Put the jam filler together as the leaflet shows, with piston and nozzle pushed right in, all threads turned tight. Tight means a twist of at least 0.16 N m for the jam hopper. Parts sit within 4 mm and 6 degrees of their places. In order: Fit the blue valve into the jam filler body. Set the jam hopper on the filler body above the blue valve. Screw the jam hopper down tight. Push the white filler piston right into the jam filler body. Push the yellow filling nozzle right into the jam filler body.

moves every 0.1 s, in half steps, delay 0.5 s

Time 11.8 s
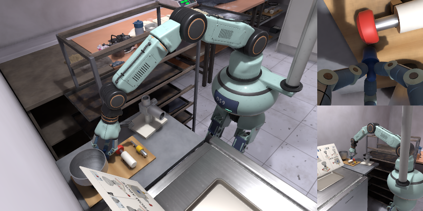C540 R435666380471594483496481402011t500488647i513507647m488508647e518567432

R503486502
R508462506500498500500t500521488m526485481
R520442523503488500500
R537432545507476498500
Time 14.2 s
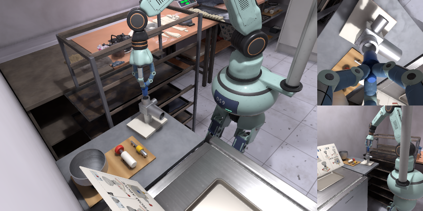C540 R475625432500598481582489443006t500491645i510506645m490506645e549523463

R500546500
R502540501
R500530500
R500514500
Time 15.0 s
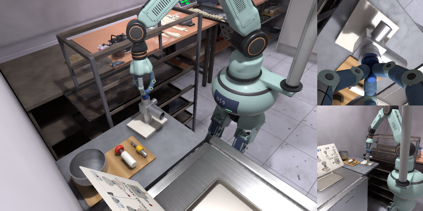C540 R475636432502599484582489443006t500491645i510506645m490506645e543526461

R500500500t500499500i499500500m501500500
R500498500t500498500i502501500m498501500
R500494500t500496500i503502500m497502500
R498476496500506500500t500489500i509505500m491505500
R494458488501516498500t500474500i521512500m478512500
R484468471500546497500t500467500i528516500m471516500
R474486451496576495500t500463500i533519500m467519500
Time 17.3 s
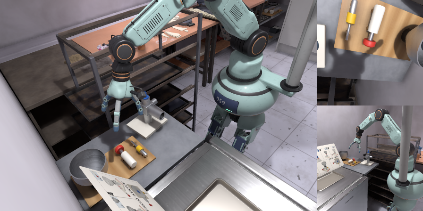C540 R454634393483596479411476462142t500418647i571541646m429541647e533539445

R470508443471588489500
R469508442470586487500
R467514441468584486500
R469520445470576487500
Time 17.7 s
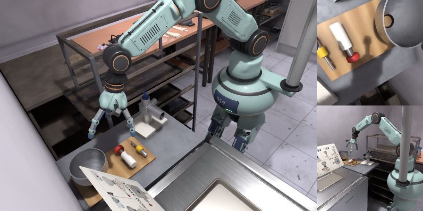C540 R447636380477594477406484530142t500418647i571541646m429541647e529547438

R474530461480550493500
R481534476490524497500
R488522489
hold
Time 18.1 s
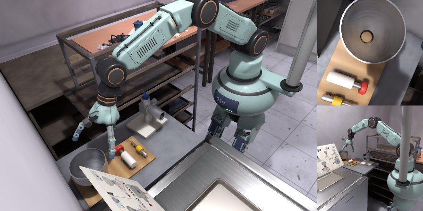C540 R439638365469592474452508588142t500418647i571541646m429541647e525560429

R500500500
hold
hold
hold
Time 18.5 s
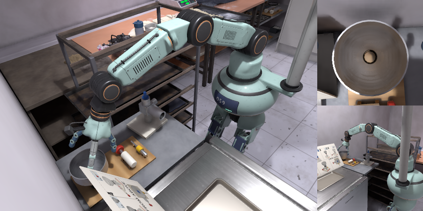C540 R434644357466590474483522596142t500418647i571541646m429541647e522569425

R491522496500502500500
R483544490
R482550487
R486538489
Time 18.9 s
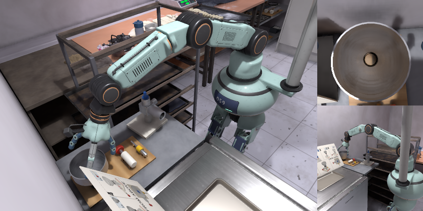C540 R433644357466590473483522596142t500418647i571541646m429541647e522569425

R492520494
hold
hold
hold
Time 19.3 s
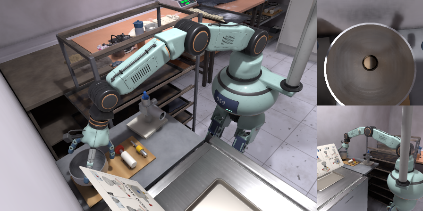C540 R430652355466590474484522596142t500418647i571541646m429541647e519578424

Rt500512500i489494500m510494500
hold
Rt500511500i490494500m510494500
Rt500507499i491494499m509495499
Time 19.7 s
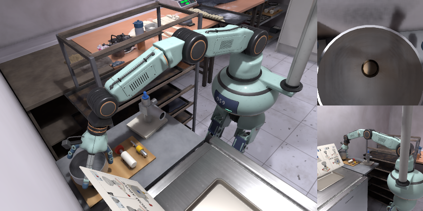C540 R429654354466590474484522596142t500418647i571541646m429541647e518582423

Rt500503501i493496501m506496501
Rt500515503i474485501m524486502
Rt500530502i457475496m542476497
Rt500537501i452472493m547473494
R500486500i453472493
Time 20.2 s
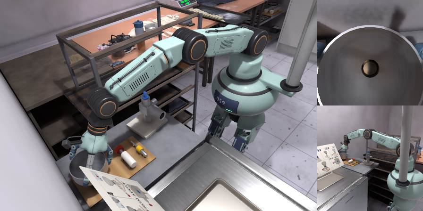C540 R429654354466590474484522596123t500430647i560535647m440535647e518581423

R500460500
R506432509502494501500i453471492m546472493
R517416530504484498500
R531418555508472496500
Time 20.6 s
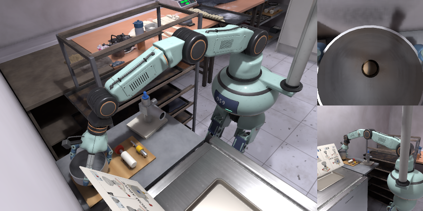C540 R429654354466590473484522596119t500431647i557534647m442534647e518581423

R544434575509460494500
R548448586509452494500
R550452587509452494500
R552450588508450493500
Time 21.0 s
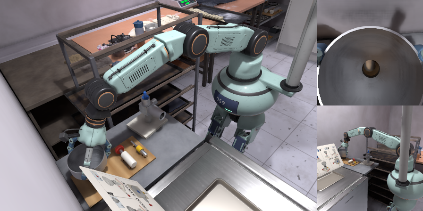C540 R430644356467590473480521596119t500431648i557534647m442534647e519577424

R552450588506450492500t500535500i454470492m546471493
R550452590505450494500
R550452590502450494500
R550452590501450496500
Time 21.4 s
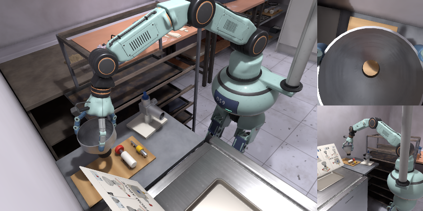C540 R441629375480593470449516584119t500431648i557534647m442534647e526551437

R552452591499448494500
R550452590496450495500
R550452590494450495500
R550454590494448495500
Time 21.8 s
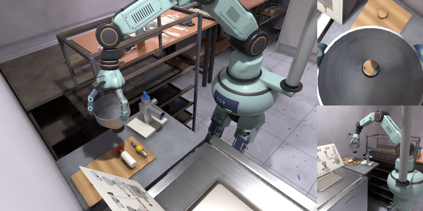C540 R453619394495595468422516560119t500431648i557534647m442534647e532538449

R552454591491446496500
R544476578491452496500
R531514558491460496500i454469492m545470493
R519542534492472497500
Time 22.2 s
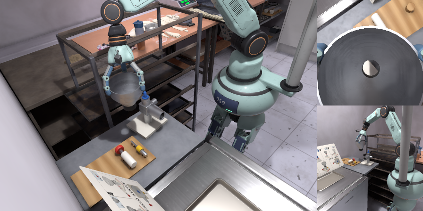C540 R464609413509594466405519526119t500431648i557534647m442534647e539530459

R508552513
R502542504
R502518501
hold
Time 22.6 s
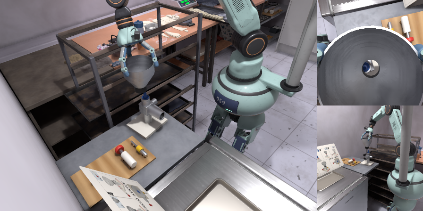C540 R474605430524591465403521490119t500431648i557534647m442534647e542527466

hold
hold
R497508498503500500500
R497518498
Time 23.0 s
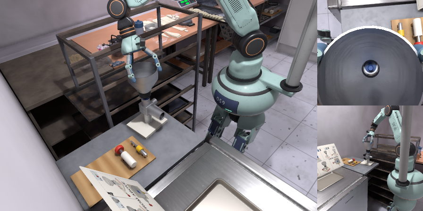C540 R475613431526590465404522484119t500431648i557534647m442534647e540528466

R497522498503500500500
R498518499
R500508500
hold
Rt500534500i454469492m544469493
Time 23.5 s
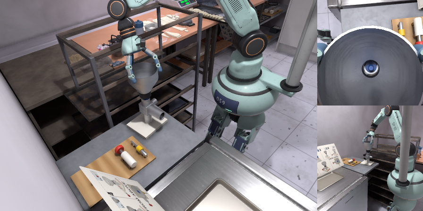C540 R475614431526590466404522485119t500431648i557534647m442534647e539529466

R500498500
R500502500
R500516500
R502528501500508500500
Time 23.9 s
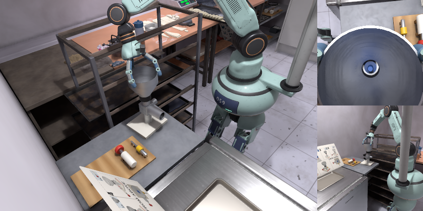C540 R475618431527590467404523485119t500431648i557533647m442534647e537529465

R502520501500544500500
R503504502500582500500
R504502501502596501500
R503502500503598500500
R504502498500594500500
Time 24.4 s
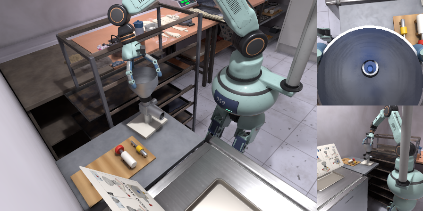C540 R475620431526590466404523486119t500430647i557533647m442533647e537530465

R502502497500590500500i455470493
R502502497501588498500
R501502496500584500500
R501502496500570500500
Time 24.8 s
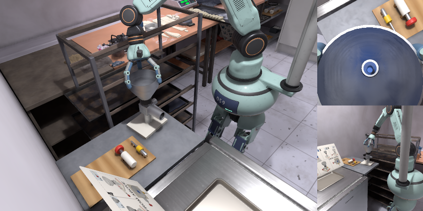C540 R475622431502591458412522543119t500429647i557532647m442532647e550522468

R499500494500560500500
R498500496500552500500
R498500496500544500500
R498502496501538498500
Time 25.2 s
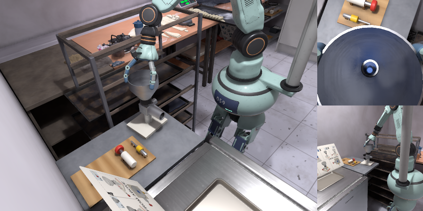C540 R475622431474590466460522589119t500429647i557532647m442532647e562517467

R498502496500536500500t500536500i455470492m543469493
R496500495500538500500
R495500496500536500500
R495500496500522500500
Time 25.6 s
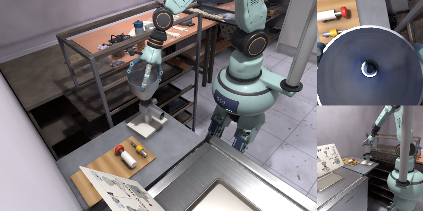C540 R475622432463590478498522597119t500429647i557532647m442532647e566516466

hold
hold
R497500498500500500500
hold
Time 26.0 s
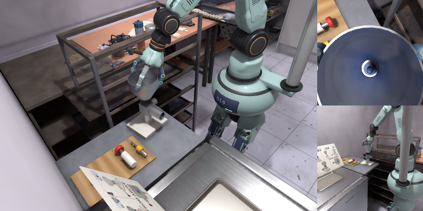C540 R475622431458590490526522594119t500430647i557532647m442533647e566516465

hold
Rt500526502i466476497m534477498
Rt500509502i488492502m511492502
Rt500499500i501500500m499500500
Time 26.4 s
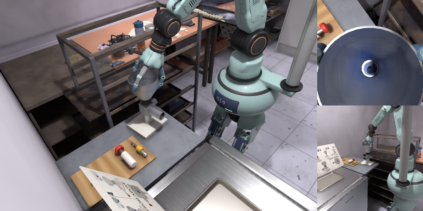C540 R475622431458590494535522591119t500430647i557533647m442533647e566516464

R496498499500500497500t500497500i503501500m497501500
R497490500502500484500t500495500i504502500m496501500
R499484502505498469500t500494500i506503500m494502500
R497486500509488462500t500496500i505503500m495503500
R494492498510472463500t500499500m496503500
R496496499515438476500m500501500
R498500499517406490500
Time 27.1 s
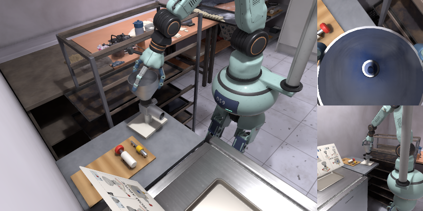C540 R475622431459591495537522591125t500428647i560535647m439535647e565517464

R502500501517390498500
R500500500514388498500
R499500502514388498500
R499500502514386498500
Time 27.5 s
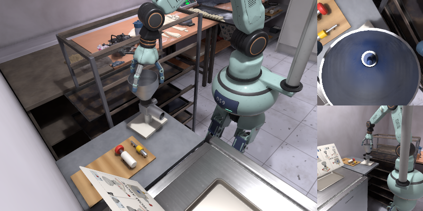C540 R475619431482598497530508595137t500423647i566538647m433538647e558519462

R500498500511388498500
R498500499511388498500
R497500500511388498500
R500500500511390498500
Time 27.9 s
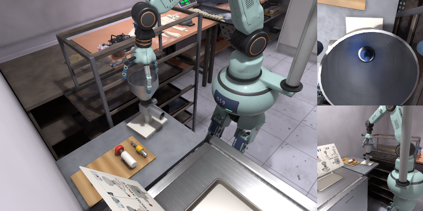C540 R475619431488599498456496590136t500424647i566538647m434538647e555520461

R500500500510388497500
R500500500510388497500
R499500502510390497500
R500500500510390497500
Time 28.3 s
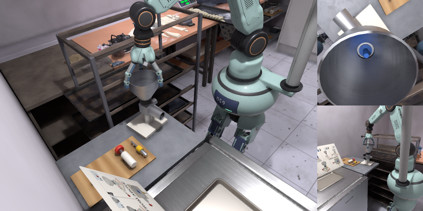C540 R475619431490599499403491524136t500424647i566538647m434538647e554521461

R500500500507388498500
R500500500505388496500
R500500500505388496500
R498500499507390498500
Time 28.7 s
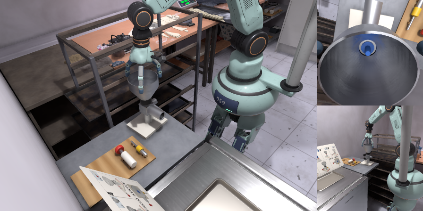C540 R475619431493600499424494435136t500424647i566538647m434538647e553522460

R498500499504388498500
R500500500502388497500
R499500502502388497500
R500500500502388497500
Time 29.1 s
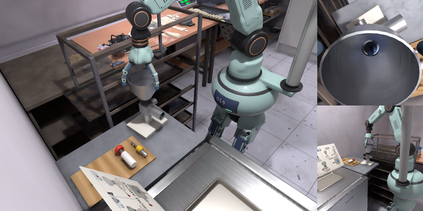C540 R475619431495600499490499401136t500424647i566538647m434538647e552522460

R500500500502390497500
R500498500501396498500
R500500500501436498500
R500500500500476500500
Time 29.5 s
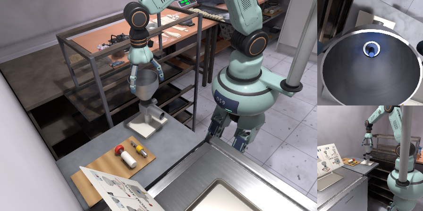C540 R475619431498600499568501426136t500424647i566538647m434538647e551523460

hold
hold
hold
hold
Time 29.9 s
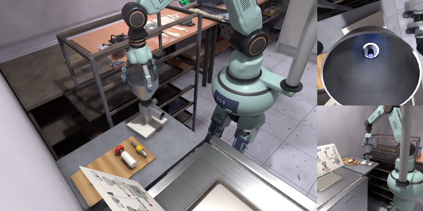C540 R475619431500600500600500506136t500424647i566538647m434538647e549523459

Rt500512500i491495500m509495500
R500502500
Rt500510499i491495499m509495499
R500502500t500497500i500500501m500500501
R500504500t500501501i494496502m506496502
R500502500500508500500t500506502i487493503m513493503
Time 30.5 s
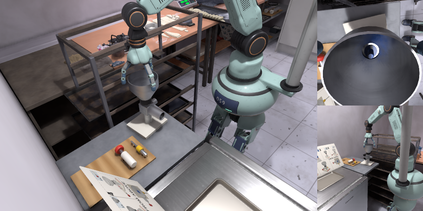C540 R475619431500600500599500510136t500424647i566538647m434538647e549523459

R498502499500548500500t500509501i486492502m514492502
R498502499500592500500t500511501i484491501m516491501
R500502497500612500500
R500502497500618500500i483492501
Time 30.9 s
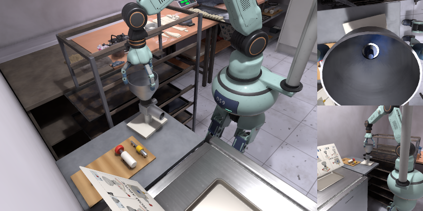C540 R475619431500600500599500510121t500433647i560535646m440535646e549523459

R498502499500614500500m514491501
R498502499500614500500m513491501
R498502499502614501500i482494501
R498502499502618501500
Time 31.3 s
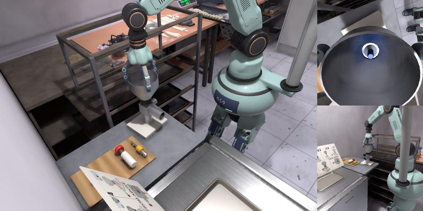C540 R475620431500600500593500464118t500434648i559533648m442534648e549524459

R498502499500616500500
R497502498500618500500
R497502498500616500500
R497502498502616501500
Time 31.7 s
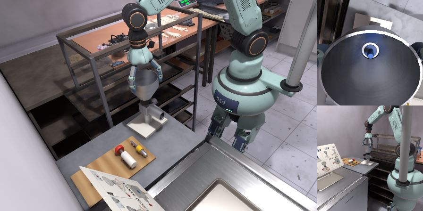C540 R475620431500600500531500405118t500433648i559532647m443534648e549524459

R498502499502616501500
R498502499500616500500
R497500500500616500500i485494501m515493501
R497500500502616501500
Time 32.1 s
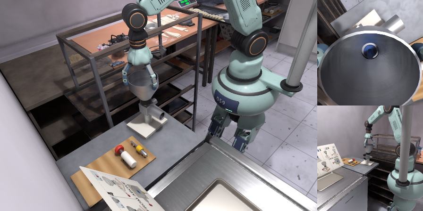C540 R475620431501600500457500410118t500433648i559532647m442533647e549524459

R498502499502616501500
R498502499502616501500
R498500499502614501500
R498500499500616500500
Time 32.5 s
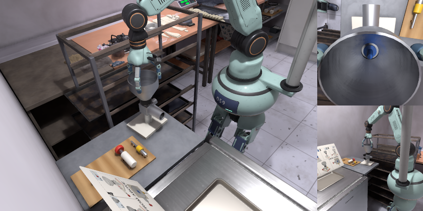C540 R475620431501600500403500476118t500432647i558533647m441532647e549524459

R498502499500616500500i486492502m517493502
R498502499502618501500
R500500500503616500500
R498500499500616500500
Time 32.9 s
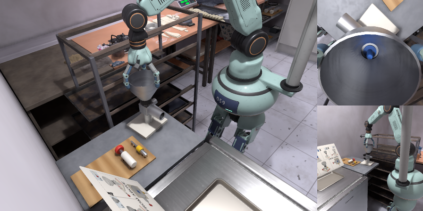C540 R475620431500600500427500568118t500433647i557533647m440532647e549524459

R498502499500614500500
R500502500500608500500
R498502499501568498500
R498500499501524498500
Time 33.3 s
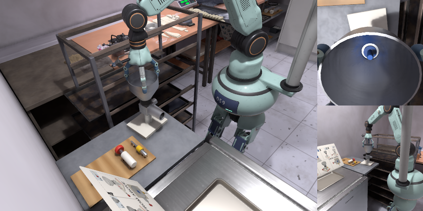C540 R475620431500600500495500600118t500434648i558534647m441533647e549524459

Rt500509500i483491501
hold
Rt500506500i487493501m512493501
Rt500502501i496498501m504498501
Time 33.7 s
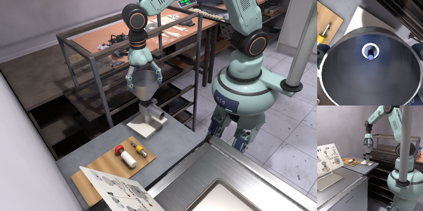C540 R475620431500600500572500569118t500434648i559533647m442534647e549524459

R500498500t500499500i501501500m499501500
Rt500497500i503502500m497502500
R500498500500492500500t500495500i504502500m496503500
R500498500500450500500t500491500i507504500m493504500
R500498500500408500500i504502500m496502500
R500500500500388500500
